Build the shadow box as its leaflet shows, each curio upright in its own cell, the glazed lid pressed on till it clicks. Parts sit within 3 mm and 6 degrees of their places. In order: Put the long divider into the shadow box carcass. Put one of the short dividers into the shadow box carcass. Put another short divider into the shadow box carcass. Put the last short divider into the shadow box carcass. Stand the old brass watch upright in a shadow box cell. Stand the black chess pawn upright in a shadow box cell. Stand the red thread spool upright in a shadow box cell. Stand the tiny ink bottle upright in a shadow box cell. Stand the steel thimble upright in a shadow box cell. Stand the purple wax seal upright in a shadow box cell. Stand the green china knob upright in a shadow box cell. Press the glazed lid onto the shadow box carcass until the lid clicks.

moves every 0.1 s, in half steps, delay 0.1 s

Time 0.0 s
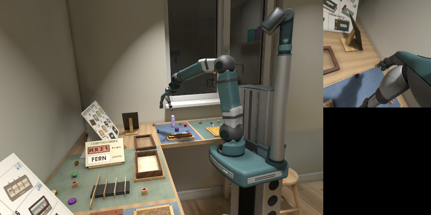C512 R503575586499600499440500580096t515488623i521606624m504606625e577505497

hold
R500498500
R500494500e500494500
R500486500e500486500
R500478500e500478500
R500472500e500472500
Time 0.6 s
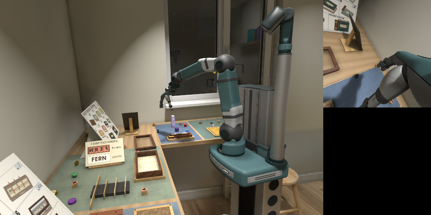C512 R503573586499600499440500580096t515488623i521606624m504606625e577503497

R500466500e500464500
R500462500e500458500
R500456500e500456500
R500450500e500456500
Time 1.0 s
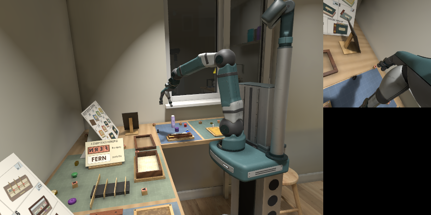C512 R503566586499600499440500580096t515488623i521606624m504606625e577494497

R500444500e501456498
R500448500e501456498
R500456500e500456500
R500458500e500456500
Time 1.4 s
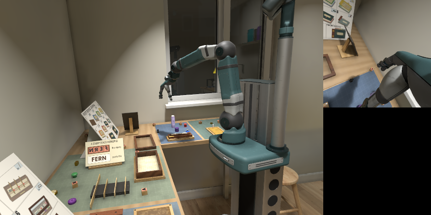C512 R503555586499600499440500580096t515488623i521606624m504606625e577485497

R500456500e500456500
R500454500e500456500
R500458500e500456500
R500458500e500456500
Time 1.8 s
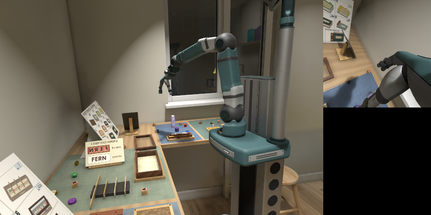C512 R503546586499600499440500580096t515488623i521606624m504606625e577476497

R500456500e500456500
R500456500e500456500
R500458500e500456500
R500456500e500456500
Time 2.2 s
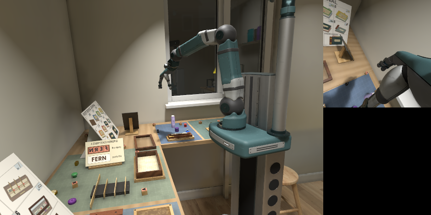C512 R503537586499600499440500580096t515488623i521606624m504606625e577467497

R500456500e500456500
R500458500e500456500
R500456500e500456500
R500456500e500456500
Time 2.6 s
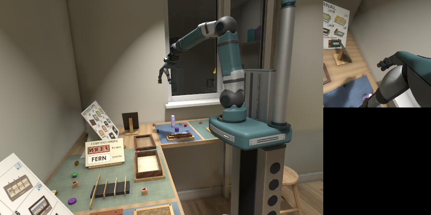C512 R503528586499600499440500580096t515488623i521606624m504606625e577458497

R500456500e500456500
R500456500e500456500
R500456500e500456500
R500458500e500456500
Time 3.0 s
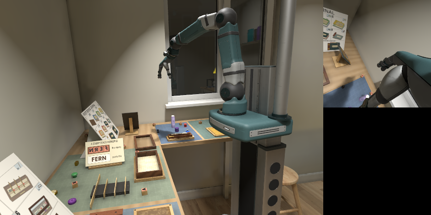C512 R503518586499600499440500580096t515488623i521606624m504606625e577449497

R500456500e500456500
R500456500e500456500
R500456500e500456500
R500456500e500456500
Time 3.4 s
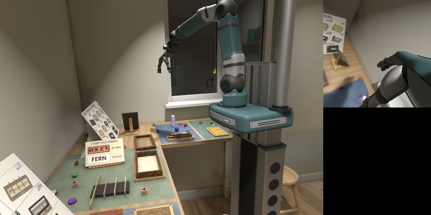C512 R503509586499600499440500580096t515488623i521606624m504606625e577440497

R500458500e500456500
R500458500e500456500
R500454500e500456500
R500454500e500456500
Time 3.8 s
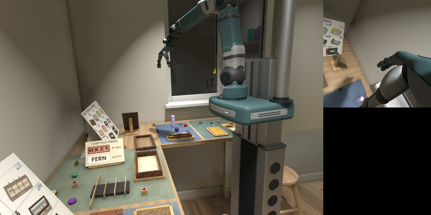C512 R503500586499600499440500580096t515488623i521606624m504606625e577430497

R500456500e500456500
R500458500e500456500
R500458500e500456500
R500456500e500456500
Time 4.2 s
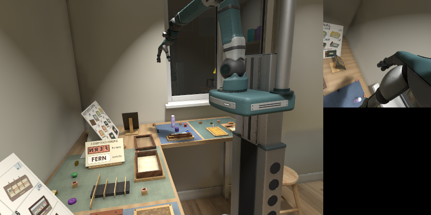C512 R503491586499600499440500580096t515488623i521606624m504606625e577421497

R500456500e500456500
R500456500e500456500
R500458500e500456500
R500464500e500456500
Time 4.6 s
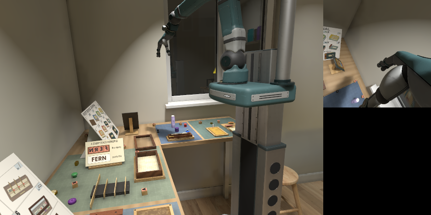C512 R503482586499600499440500580096t515488623i521606624m504606625e577412497

R500470500e499458502
R500478500e499470502
R500484500e500482500
R500490500e500492500
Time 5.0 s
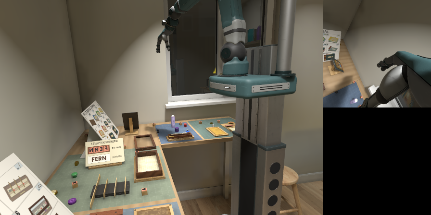C512 R503477586499600499440500580096t515488623i521606624m504606625e577406498

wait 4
Ri501500500
Ri502500500m501500500
Rm502500500
Rm502500500
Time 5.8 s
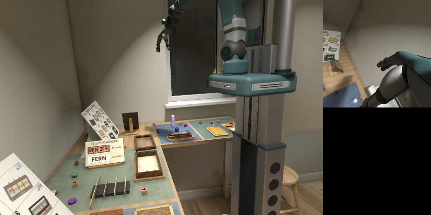C512 R503476586499600499440500580096t515488623i523605624m505606625e577405498

hold
Ri501500500
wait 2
R487514490500496500500t500511501i500485501m500488500
R473530476499492502500
R459550456499490502500t500514501i500487500m500488500
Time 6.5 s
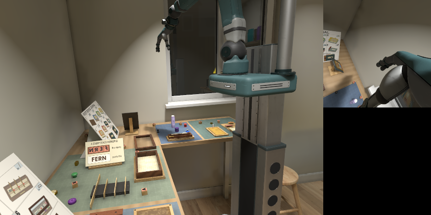C512 R502477585499600499438500579090t515493624i524597626m506600625e576405498

R455562439499486502500t500512500i500490500m500488500
R455568429499484502500t500512500i500488500m500488500
R457570423499484504500t500512500i500488500m500488500
R459572419499484504500t500511500i500489500m500488500
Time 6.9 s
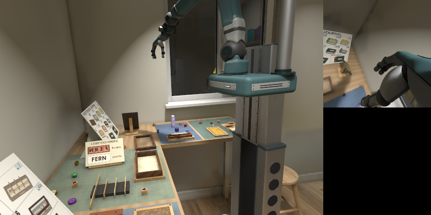C512 R493490573498600499431500572060t515508624i524582626m506585625e575405498

R459572419499482504500t500510500i500488500m500488500
R457572418499482504500t500509500i500488500m500488500
R456574420499482504500t500510500i500489500m500488500
R458574421499482504500t500510500i500494500m500492500
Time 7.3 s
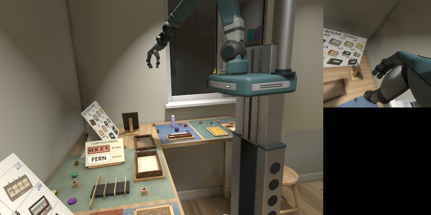C512 R485505557496600498423498563034t515520625i524568626m506571626e570406499

R457574423499482504500t500510500i500496500m500494500
R455572422497482503500t500504500m500496500
R455572422497482503500t500500499m500499500
R455572422497482503500t500506498i500496499m500496499
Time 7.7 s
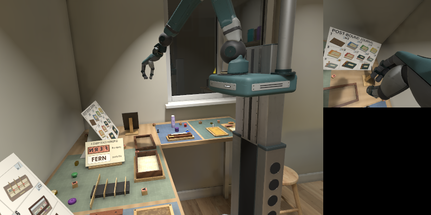C512 R476521542495600497415497553018t515529625i524562626m506563626e560409502

R454572421497482503500t500502500i500500499m500499500
R454572420497482503500
R454572420499482504500i500502500
R454570421499484504500i500501501
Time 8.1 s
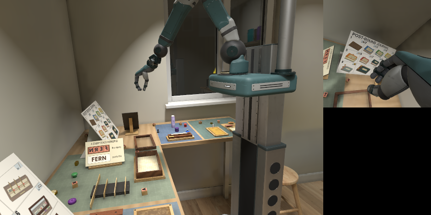C512 R467536526494600495409497542015t515531624i524562625m506561625e545415502

R454568420497484503500
R455568418497484501500
R455566418497484501500
R455566418499484504500
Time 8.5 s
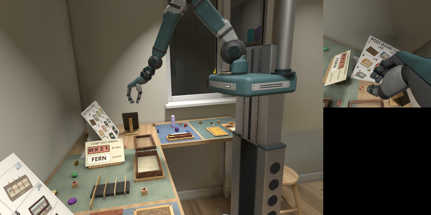C512 R458550511494600493405496531016t515531624i524562626m506562626e530424499

R456566416499484504500
R458564415497484503500
R458562415497484501500
R461562414497484501500
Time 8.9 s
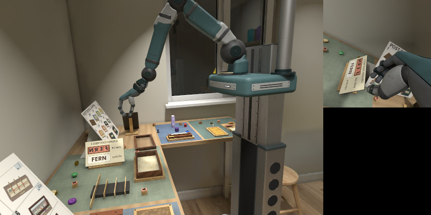C512 R449564494493599491402495520016t515531624i524562626m506562626e518435493

R460562411497484503500
R462560412497486503500
R462558410497486501500
R465558409497486501500
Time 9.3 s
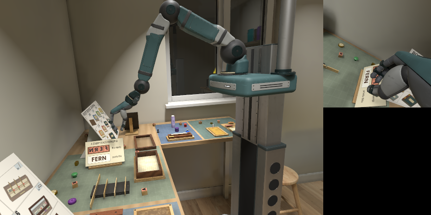C512 R440577476494599489401495509016t515531624i524562626m506562626e509448484

R465556409497486503500
R465556409497486503500
R468556408497486501500
R470556407497486501500
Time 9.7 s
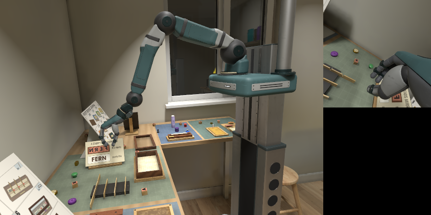C512 R433589457494599487400494499016t515531624i524562626m506562626e504462474

R472556407497486501500
R474554414497488501500
R476550424497490501500
R483542444497492501500
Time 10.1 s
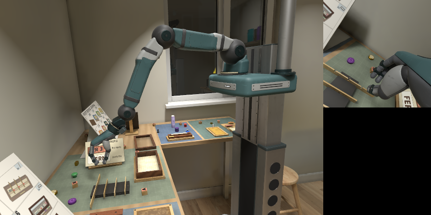C512 R427600439496599485401494490016t515531624i524562626m506562626e502478465

R491532464
R496516483
hold
R498498499499500502500
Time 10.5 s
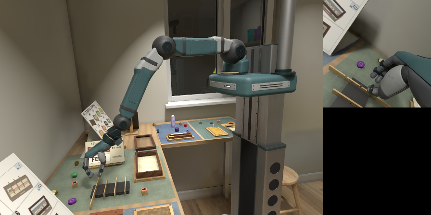C512 R425606432496599484401494487016t515531624i524562626m506562626e502483463

R500500500
hold
R500502500
R500516494
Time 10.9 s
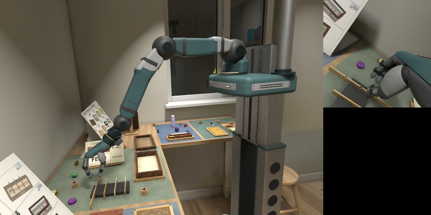C512 R425606432495599484401493487016t515531624i524562626m506562626e502484463

R501534486500498500500
R501546486
R500546489
R500542494
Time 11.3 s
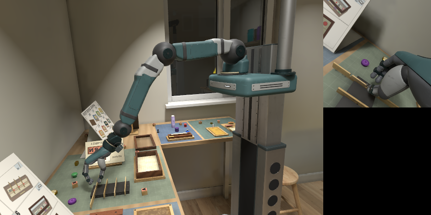C512 R425614430496599484401493486016t515531624i524562626m506562626e503492462

R501534498
R501520498500500500500
hold
hold
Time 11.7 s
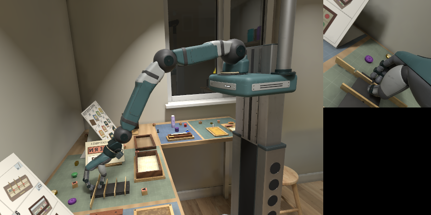C512 R425618429496599484401493486015t515531624i524562626m506562626e503497462

Rt500505500i500494500m500495500
hold
Ri500494500m500494500
Rt500505500i500493500m500495500
Rt500505500i500494500m500495500
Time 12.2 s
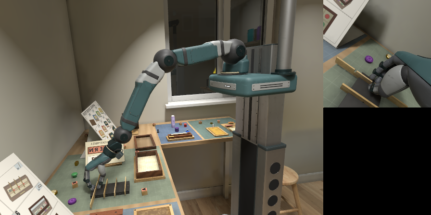C512 R425618429495599484401493486005t515536624i524556626m506557625e503497462

Ri500495499m500495500
Rt500502499i499497499m500499499
Rt501506498i499496498m500499499
Rt501507497
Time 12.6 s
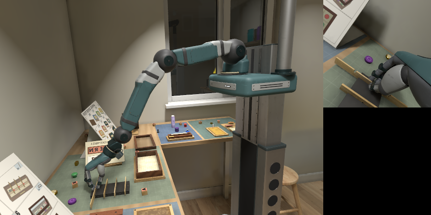C512 R425618429495599484401493486000t515538625i524553626m506554625e503497462

R502504501t501507498i499495498m500497499
hold
R502502501
R502488501
